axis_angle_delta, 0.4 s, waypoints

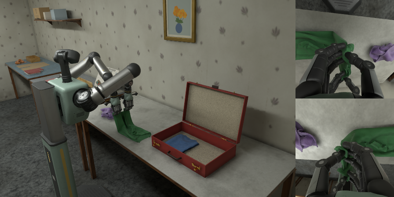R 492 -43 158, -6 13 -99, -1 -99 -13, 3, tips 0 -7 143, 23 4 145, 0 13 147, -23 4 145. L 379 -45 159, 6 13 -99, 1 99 13, 4, tips 0 9 143, 23 -7 145, 0 -13 147, -23 -6 145. Base. Camera -537 -1572 949, 59 72 -36, 76 -65 -6

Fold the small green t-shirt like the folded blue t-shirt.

right position: 0.0 0.1 -0.1; gripper: 0.0; thumb: 0.0 0.7 -0.3; index: 0.0 0.1 0.0; middle: 0.0 -0.9 -0.3; ring: 0.0 0.0 0.0
left position: 0.0 0.1 -0.1; gripper: 0.0; thumb: 0.0 -0.7 -0.3; index: 0.0 0.2 -0.1; middle: 0.0 0.8 -0.3; ring: 0.0 0.1 0.0
base: 0.0 0.0 0.0
